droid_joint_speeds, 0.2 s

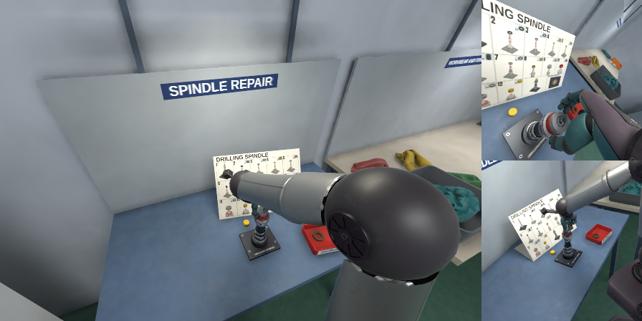R joints -21 17 9 108 -49 53 100, 499 121 207, 0 0 -100, 75 -66 -1, 52, tips 15 14 124, 24 80 125, 6 80 126, -10 40 66, -21 39 60. Torso joints 663. Base. Camera 29 162 765, 81 7 -58, 8 -100 0

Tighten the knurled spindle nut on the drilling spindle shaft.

[0.53, -0.30, 0.13, 0.38, 0.20, -1.27, -1.73, 0.46, 0.000, 0.000, 0.000, 0.000, 0.000, 0.000, 0.000, 0.000, 0.000, 0.000, 0.000, 0.000, 0.000, 0.000, 0.000, 0.000, 0.000, 0.000, 0.00]
